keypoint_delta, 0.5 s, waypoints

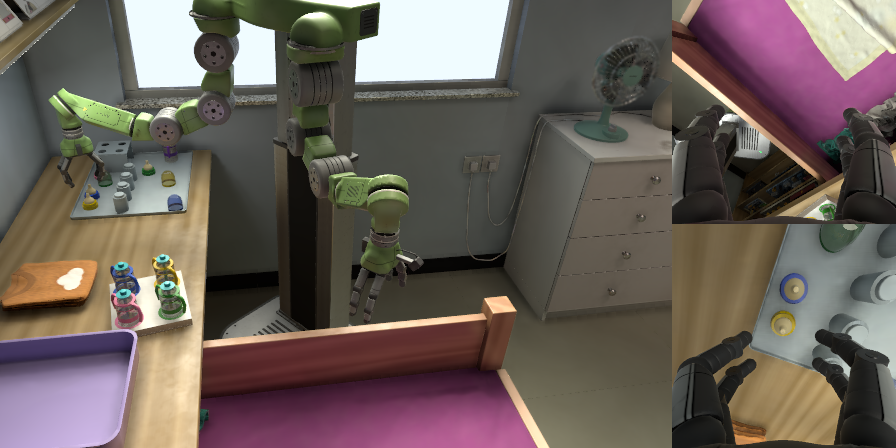R -798 862 1578, 0 100 0, 83 0 55, 69, tips 19 -42 146, 18 43 147, -18 42 147, -18 -42 147. L 118 783 928, 0 100 0, -58 0 -81, 126, tips 18 74 147, 18 -74 147, -18 -74 147, -18 74 147. Base. Camera 977, 2 54 84, 100 -3 0

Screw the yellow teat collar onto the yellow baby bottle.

R498519500509500485493499518t500499500i500500500m500500500r500500500 L496499500500500500500500500 B502498500
